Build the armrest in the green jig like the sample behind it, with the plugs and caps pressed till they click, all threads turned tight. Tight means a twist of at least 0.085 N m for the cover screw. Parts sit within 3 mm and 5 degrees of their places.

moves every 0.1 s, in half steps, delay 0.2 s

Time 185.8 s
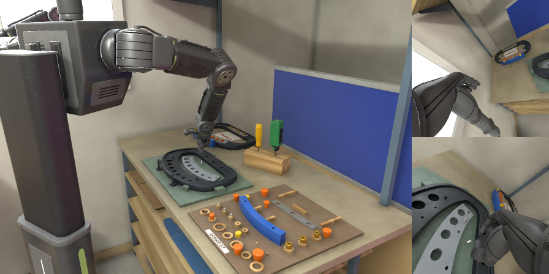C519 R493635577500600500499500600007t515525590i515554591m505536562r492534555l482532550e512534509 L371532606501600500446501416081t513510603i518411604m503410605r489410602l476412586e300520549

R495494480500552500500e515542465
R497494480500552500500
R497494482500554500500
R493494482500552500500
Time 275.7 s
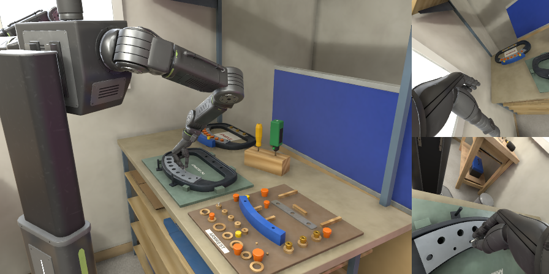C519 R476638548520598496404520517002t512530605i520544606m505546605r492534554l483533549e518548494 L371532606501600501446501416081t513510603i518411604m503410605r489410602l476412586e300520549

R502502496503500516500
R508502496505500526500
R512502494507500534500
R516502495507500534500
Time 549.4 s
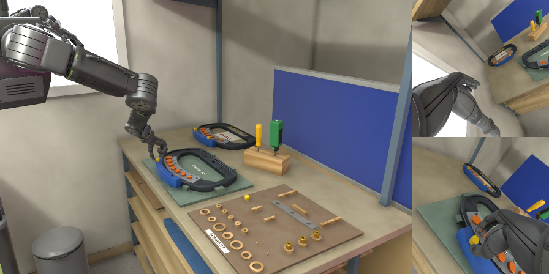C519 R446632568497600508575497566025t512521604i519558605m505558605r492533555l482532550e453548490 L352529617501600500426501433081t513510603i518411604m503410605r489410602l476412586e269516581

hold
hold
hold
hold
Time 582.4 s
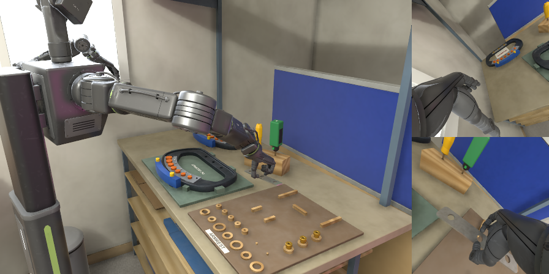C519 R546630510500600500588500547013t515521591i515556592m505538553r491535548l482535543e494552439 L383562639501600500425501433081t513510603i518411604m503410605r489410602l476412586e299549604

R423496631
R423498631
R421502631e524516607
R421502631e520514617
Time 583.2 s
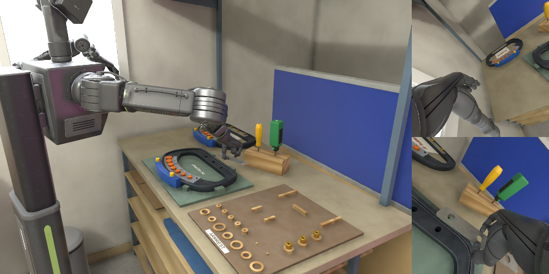C519 R521631554502600500588498547013t515521591i515556592m505538553r491535548l482535543e502556470 L383562639501600500425501433081t513510603i518411604m503410605r489410602l476412586e299549603

R423510621509500486500e479526629
R430516609509500484500e474524619
R447528582509500486500
R466536551
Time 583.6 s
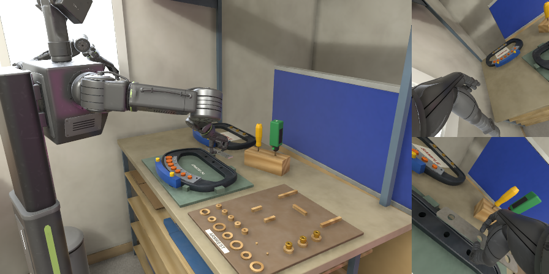C519 R510633573509599504588490547013t515521591i515556592m505538553r491535548l482535543e500560489 L382562639501600500425501433081t513510603i518411604m503410605r489410602l476412586e299549603

R483530523504500494500
R494518508
R496506500502500498500
hold
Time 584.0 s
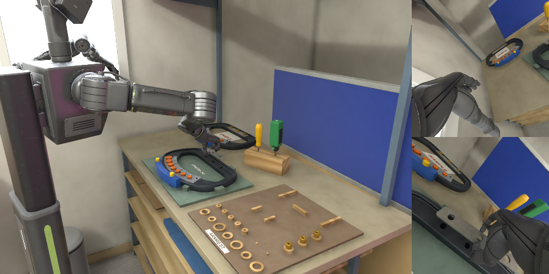C519 R507637578513599506587486546013t515521591i515556592m505538553r491535548l482535543e497564496 L382562639501600500425501433081t513510603i518411604m503410605r489410602l476412586e299549603

hold
R500498498
R500500498
R502510496508500498500
R500522496514498499500
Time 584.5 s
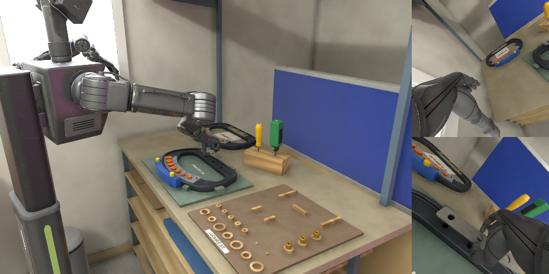C519 R506638578513599507587485546013t515521591i515556592m505538553r491535548l482535543e496565496 L382562639501600500425501433081t513510603i518411604m503410605r489410602l476412586e299549603

R502530494522496499500
R502534494524494499500
R500530494520496499500
R498524494514496499500
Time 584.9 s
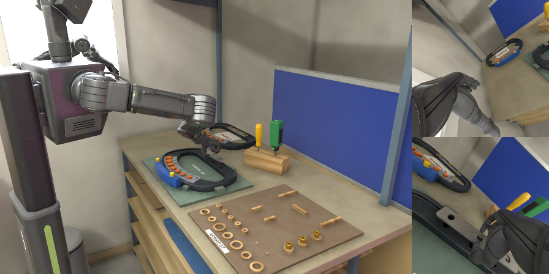C519 R507642578514598516587481546013t515521591i515556592m505538553r491535548l482535543e496569494 L382562639501600500425501433081t513510603i518411604m503410605r489410602l476412586e299549603

R498518496
R500512496
R500508498502500500500
hold
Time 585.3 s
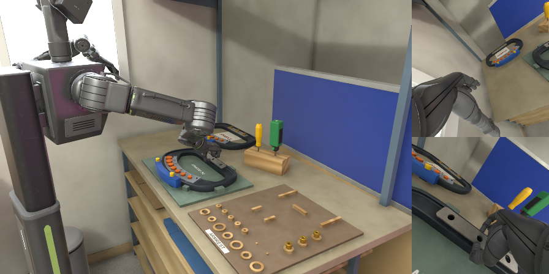C519 R507645578514597522586477546013t515521591i515556592m505538553r491535548l482535543e496572492 L382562639501600500425501433081t513510603i518411604m503410605r489410602l476412586e299549603

hold
hold
hold
hold
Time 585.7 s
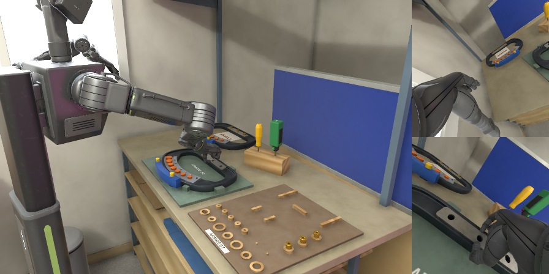C519 R507646578514597522586477546013t515521591i515556592m505538553r491535548l482535543e495572492 L382562639501600500425501433081t513510603i518411604m503410605r489410602l476412586e299549603

hold
R500496496
Re502492504
hold
R500498496
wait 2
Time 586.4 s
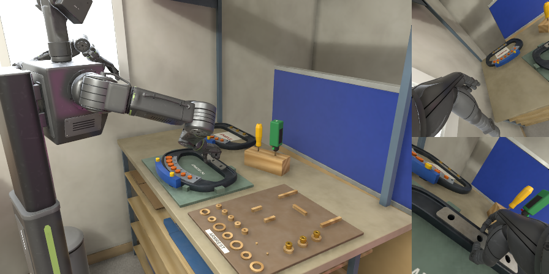C519 R507646578514597522586477546013t515521591i515556592m505538553r491535548l482535543e496572492 L382562639501600500425501433081t513510603i518411604m503410605r489410602l476412586e299549603

hold
Rt500507497i501493497m500500499r500501499
Rt500502499i500498499m500500499r500501500
Rt500499500i500501500m500500501r500499500
Rt500498500m500500501r500499500
Rt500497500i500502500
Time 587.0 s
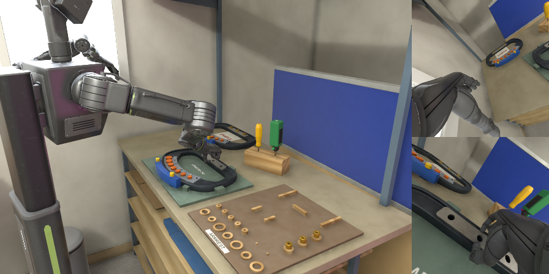C519 R507646577514597522586477546013t515521591i515556592m505538553r491536547l482535543e496571492 L382562639501600500425501433081t513510603i518411604m503410605r489410602l476412586e299549603

Rt499495500i499506500m500499504r500499503l500499503
Rt499497500m500499506
Rm500499506r500501505l501498505
Rm500500505r500500505l500499502
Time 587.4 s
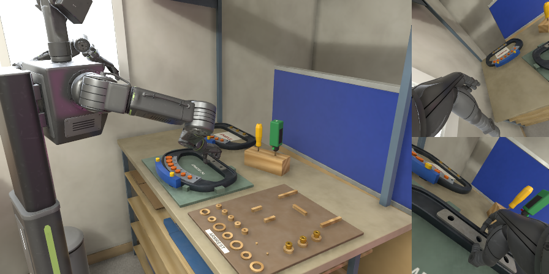C519 R507646577514597522586477546019t514517591i514561592m505537557r491534549l481534545e496571492 L382562639501600500425501433081t513510603i518411604m503410605r489410602l476412586e299549603

Rl501498503
Rr500499503
Rm500500501l501499502
hold
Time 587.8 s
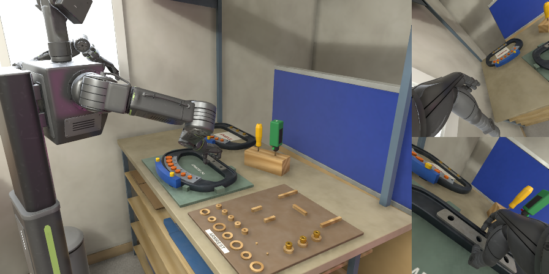C519 R507646577514597522586477546020t514516591i514562592m505536562r492534555l482532549e496571492 L382562639501600500425501433081t513510603i518411604m503410605r489410602l476412586e299549603

hold
R500498498l500501501
R500486498
R500470498
R500446498
R500428498
R500424498e516454489
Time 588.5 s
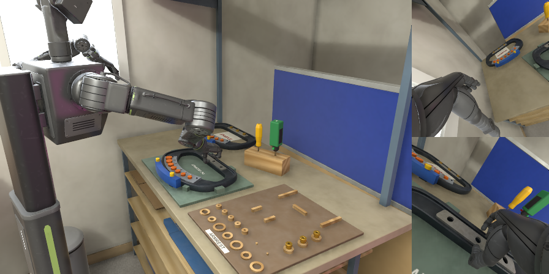C519 R507643578514597522586477546020t514516591i514562592m505536562r491534555l482533550e496570491 L382562639501600500425501433081t513510603i518411604m503410605r489410602l476412586e299549603

R500430496
R498452496
hold
hold
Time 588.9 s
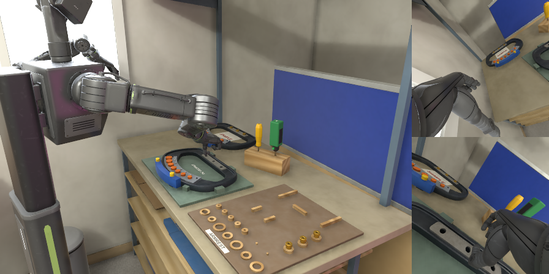C519 R507632577514597522586477546020t514516591i514562592m505536562r491534555l482533550e499564490 L382562639501600500425501433081t513510603i518411604m503410605r489410602l476412586e299550603

hold
hold
R500498498
hold
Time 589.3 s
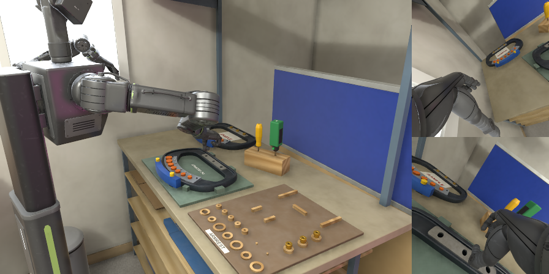C519 R507631577514597522586477546020t514516591i514562592m505536562r491534555l482533550e499563489 L382562639501600500425501433081t513510603i518411604m503410605r489410602l476412586e299550603

Rt500498503i500503505m500500504
Rt500492510i501511511m499504519
Rt500482513i503521513m499520536
Rt501476509i504522507m500546538
Rt500482503i505513502m501546524
Rt499490500i504506499m501536508
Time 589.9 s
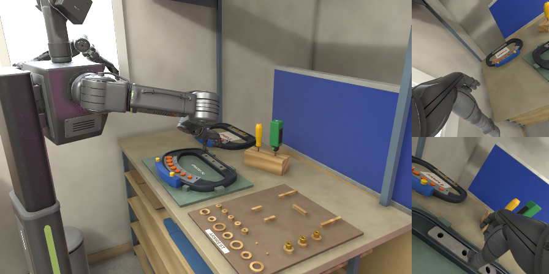C519 R507630577514597522586477546054t514501604i516583605m504553597r491534555l482533550e499563489 L382562639501600500425501433081t513510603i518411604m503410605r489410602l476412586e299550603

Rt499496499m501517500
hold
hold
R513496474496504504500t500504501i500494501m500496500
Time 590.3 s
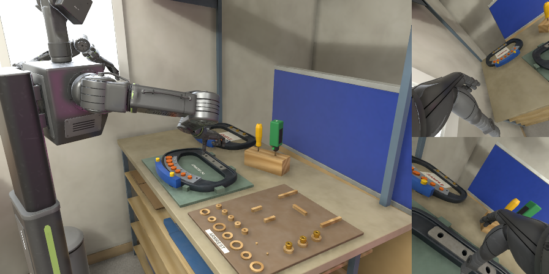C519 R507630577514597522586477546080t513490603i520589604m505589605r491534555l482533550e499563489 L382562639501600500425501433081t513510603i518411604m503410605r489410602l476412586e299550603

R528494449492510508500t499510501i500489501m500490500
R545490416486516511500t499513501i500486501m500487500
R556488392481520515500t500512500i500488500m500488500e515470427
R565488374477522517500t500509500i500489500m500488500e513464416
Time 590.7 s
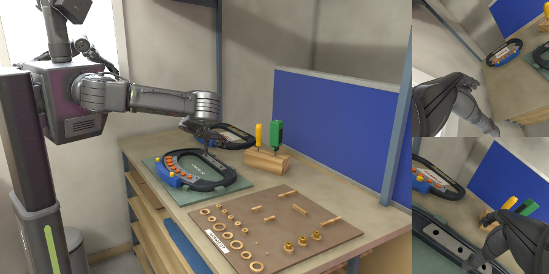C519 R510630572512598518588481543068t513499605i520578605m505581605r491534555l482533550e500561485 L382562639501600500425501433081t513510603i518411604m503410605r489410602l476412586e299550603

R569488366477524519500t500510500i500489500m500488500e509462410
R573488363479526517500t500513500i500490500m500488500e505462412
R573490361481526515500t500505500i500499500m500499500
R571492359488526510500t501509499i500497499m500498499r500500499l500500499
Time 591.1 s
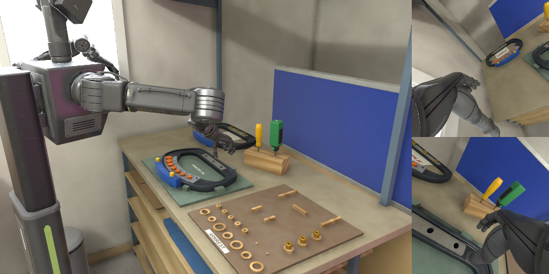C519 R522628550503600505595496532038t513513605i520564606m505565605r491534555l482533550e502556471 L382562639501600500425501433081t513510603i518411604m503410605r489410602l476412586e299549603

R571492357492524506500t500501500i500498500m500497500r500500501l501500500
R571494357496524502500i500498500m500498500r500500501
R571494357498524500500t500506499i500495500m500496500r500500499l500500499e476486403
R571496357500524500500t500501500i500499500m500498500r500501500l500500501
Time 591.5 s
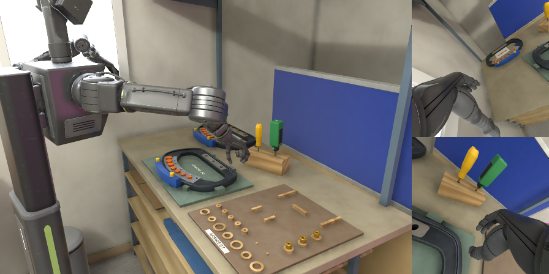C519 R531627531500600500598500521034t513516604i520562605m505563605r492534556l482533550e500553455 L382562639501600500425501433081t513510603i518411604m503410605r489410602l476412586e299550604

R569496357500524500500t500505500i500497500r500500499l499500500
R569498357500524500500t500498500i500501500r500500501l500500501
R569500357498526500500t500499500
R571502357498526500500
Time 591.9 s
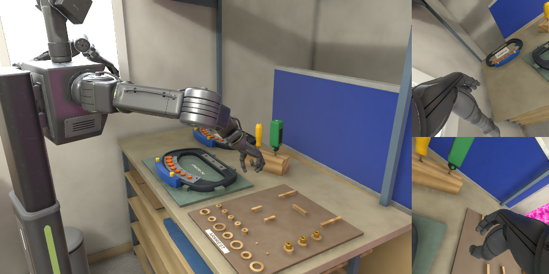C519 R544627506500600501600500507029t513519604i520560605m505561605r492534555l482533550e495551441 L383562639501600500425501433081t513510603i518411604m503410605r489410602l476412586e299549603

R571502357498526500500
R571502357500524498500
R569504359500524498500
R569506357500524498500
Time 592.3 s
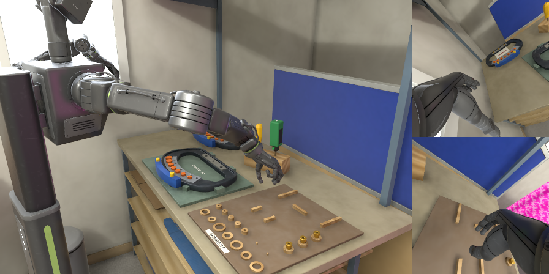C519 R555627484499600500600501493030t513518604i520561605m505561605r492534556l482533550e490551432 L383562639501600500425501433081t513510603i518411604m503410605r489410602l476412586e299549603

R569506359500522498500
R569508359500522500500
R569508359498522498500
R567510364498522498500e510502510
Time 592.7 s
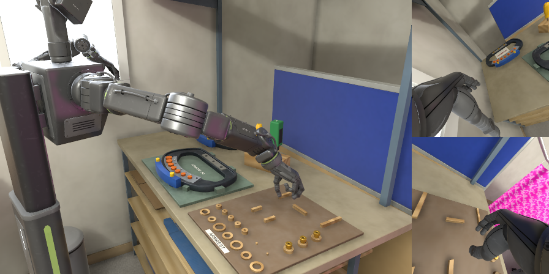C519 R566629463499600501598501481030t513518604i520561605m505561605r492534556l482533550e488551428 L383562639501600500425501433081t513510603i518411604m503410605r489410602l476412586e299549604

R561512374498520498500
R548522406500518498500
R532530437500514498500
R515528469
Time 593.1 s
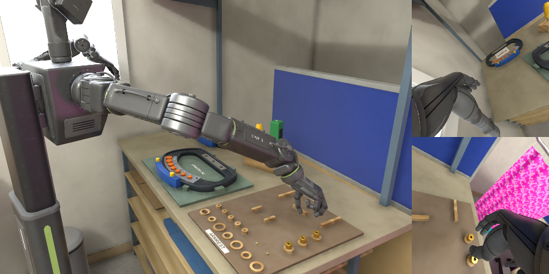C519 R575632445499600501596501471030t513518604i520561605m505561605r492534556l482533550e489552429 L383562639501600500425501433081t513510603i518411604m503410605r489410602l476412586e299549604

R507518486
hold
hold
hold
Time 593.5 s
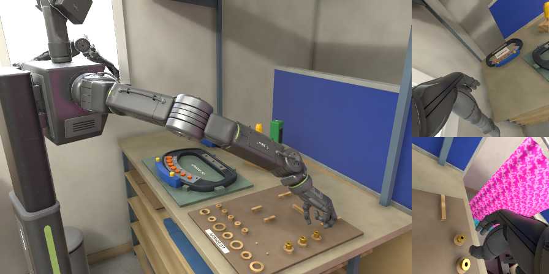C519 R577635442500600500595500469030t513518604i520561605m505561605r492534556l482533550e491554432 L383562639501600500425501433081t513510603i518411604m503410605r489410602l476412586e299549604

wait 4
R496498502
hold
hold
hold
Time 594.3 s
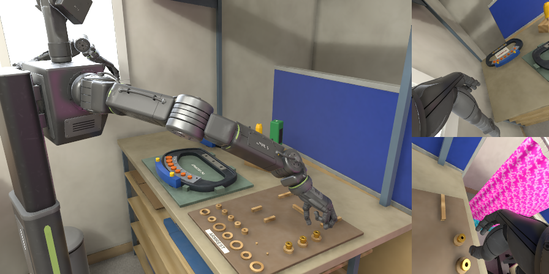C519 R577635442500600500595500469030t513518604i520561605m505561605r492534556l482533550e491554432 L383562639501600500425501433081t513510603i518411604m503410605r489410602l476412586e299549604

hold
R504516510
R509532518
R511544524
R509544520
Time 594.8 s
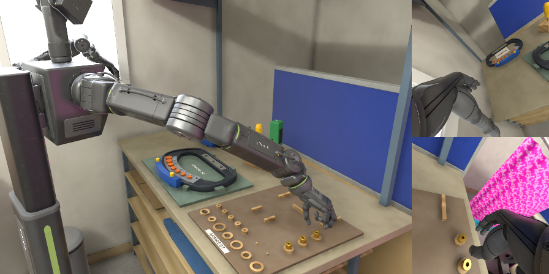C519 R577637443500600500595500469030t513518604i520561605m505561605r492534556l482533550e492555434 L383562639501600500425501433081t513510603i518411604m503410605r489410602l476412586e299549604

R505538514
R502532508
R500522504
hold
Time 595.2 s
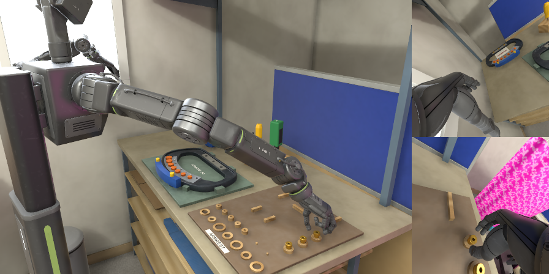C519 R579644446500600500595500469030t513518604i520561605m505561605r492534556l482533550e494559440 L383562639501600500425501433081t513510603i518411604m503410605r489410602l476412586e299549604

hold
hold
hold
Rt500502500i500497500m500498500
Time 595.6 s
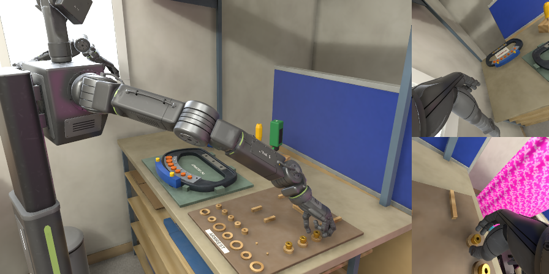C519 R579645446500600500595500469029t513519604i520560605m505560605r492534556l482533550e494560441 L383562639501600500425501433081t513510603i518411604m503410605r489410602l476412586e299549604

Rt500504500i500495500m500496500
Rm500496500
Rt500504500i500495500m500496500
Rt500503500i500495500m500496500
Rt500503500i500495500m500496500
Rt500503500i500495500m500496500
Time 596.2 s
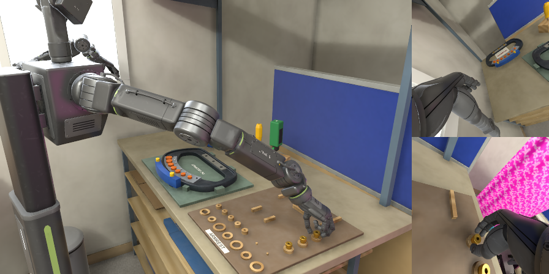C519 R579645446500600500595500469020t513523604i520555605m505556605r492534556l482533550e494560441 L383562639501600500425501433081t513510603i518411604m503410605r489410602l476412586e299549604

Rt500503500i500495500m500496500
Rt500503500i500495500m500496500
Rt500499500i500499500m500495500
Rt500503499i499498499m500499499
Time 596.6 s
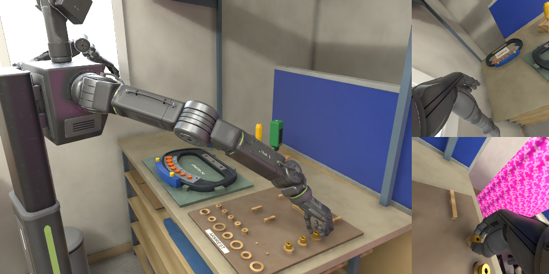C519 R579645446500600500595500469013t513525605i520550606m505552605r492534556l482533550e494560441 L383562639501600500425501433081t513510603i518411604m503410605r489410602l476412586e299549604

Rt500509497i499496498m500498498r500500498l500500498
Rt501513497i499494498m500497498l501500498
Rt501509498i499495499r500500497
Rl501500498
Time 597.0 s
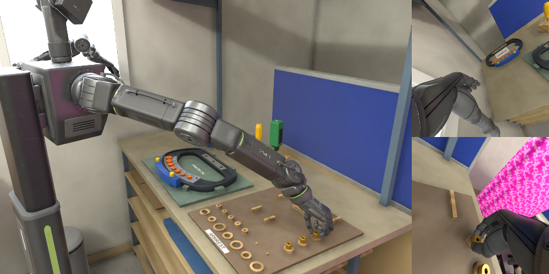C519 R579645446500600500595500469011t513527604i520549605m506552605r492534554l482533549e494560441 L383562639501600500425501433081t513510603i518411604m503410605r489410602l476412586e299549604

Ri499495498m499495498r500500498
Rt501508498i499494498r500500498l500500498
Rr500500498l500500498
Rt501509497r500500498
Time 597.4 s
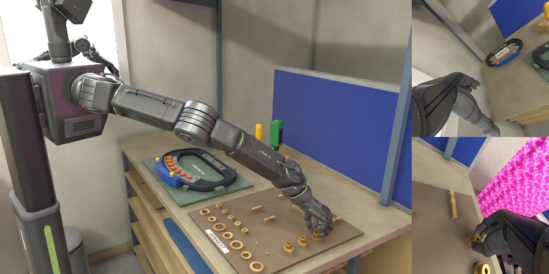C519 R579645446500600500595500469011t513526604i520549605m505551605r492534552l482533547e494560441 L383562639501600500425501433081t513510603i518411604m503410605r489410602l476412586e299549604

Rr500500498l500500498
Rt501510497r500500498
R498494498i499494498r500500498l500501498
R498472500r500501498
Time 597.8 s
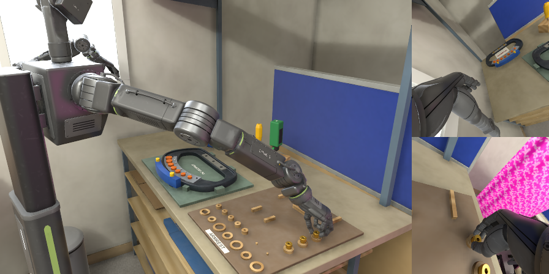C519 R579645446500600500595500469011t513526604i520549606m505551605r492534549l482533545e494560441 L383562639501600500425501433081t513510603i518411604m503410605r489410602l476412586e299549604

R496448502t501510497m500495498
R489428516500494500500t501511497l500501499
R479420531500484500500t501512497i498493498m500494498r500501499
R466432557500470500500
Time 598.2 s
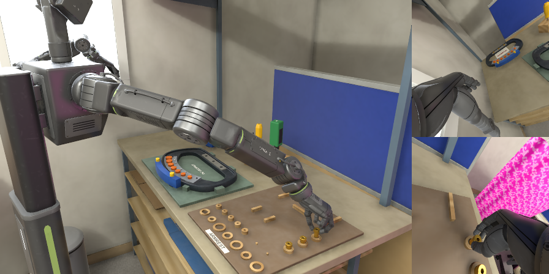C519 R578638447500600500595500470011t513527604i520549606m505551605r492534548l482534543e493557438 L383562639501600500425501433081t513510603i518411604m503410605r489410602l476412586e299549604

R455448578500460500500t501512496i498492497
R447462592500452500500r499501499
R442470602500448500500
R440474604500448500500
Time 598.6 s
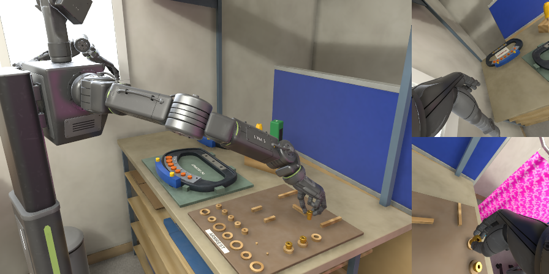C519 R573630457500600500599500486011t513526604i520548605m505551605r492535547l482535543e489552430 L383562639501600500425501433081t513510603i518411604m503410605r489410602l476412586e299549604

R438476606500446502500
R438480604500446502500
R438482606500446502500e502490498
R438486606502446500500e506490506
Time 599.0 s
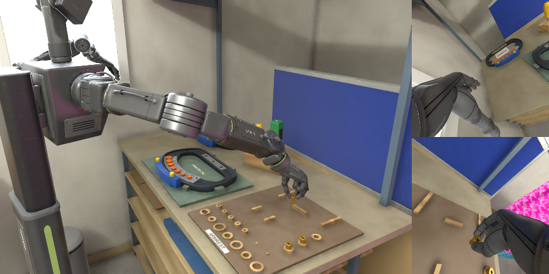C519 R564627473500600499599500514011t512526604i520548605m505551605r491536547l482535543e487551427 L383562639501600500425501433081t513510603i518411604m503410605r489410602l476412586e299549604

R440488606502446500500
R438492604502446502500
R440494604502446502500
R438496602500446502500
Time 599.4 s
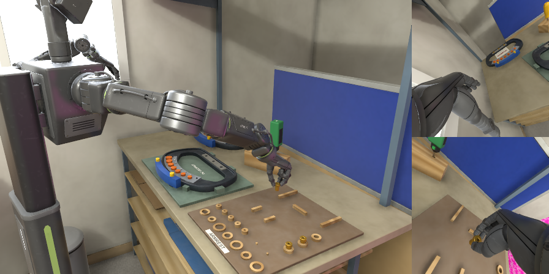C519 R555625489500600499591500541011t512526604i520548605m505551605r491536547l482535543e488550428 L383562639501600500425501433081t513510603i518411604m503410605r489410602l476412586e299549603

R440496604500448500500
R440496604500448500500
R440498604502448500500t501513496i499494497
R440498602502446502500
